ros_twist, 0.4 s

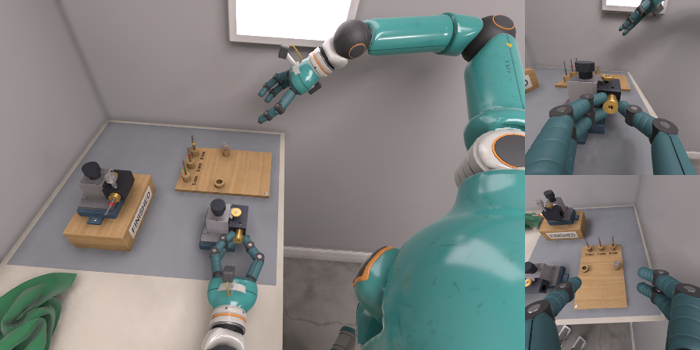R 536 -256 200, 61 35 -71, 50 -86 1, 78, tips 0 -53 146, 12 43 145, -12 42 144. L 415 16 55, 51 -85 -12, -86 -52 0, 12, tips 0 15 145, 12 -15 147, -12 -13 146. Base. Camera 224 253 587, 35 -59 -73, -83 -56 4

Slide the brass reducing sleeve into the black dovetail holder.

right_twist: {linear: {x: 0.000, y: 0.000, z: 0.000}, angular: {x: 0.00, y: 0.00, z: 0.00}}
right_gripper: {position: 0.048}
right_thumb: {thumb_x: 0.000, thumb_y: 0.027, thumb_z: -0.023}
right_index: {index_x: 0.000, index_y: -0.036, index_z: -0.023}
right_middle: {middle_x: 0.000, middle_y: -0.036, middle_z: -0.020}
left_twist: {linear: {x: 0.009, y: -0.013, z: -0.001}, angular: {x: 0.00, y: -0.02, z: 0.00}}
left_gripper: {position: 0.000}
left_thumb: {thumb_x: 0.000, thumb_y: 0.000, thumb_z: 0.000}
left_index: {index_x: 0.000, index_y: 0.000, index_z: 0.000}
left_middle: {middle_x: 0.000, middle_y: 0.000, middle_z: 0.000}
cmd_vel: {linear: {x: 0.000, y: 0.000}, angular: {z: 0.000}}
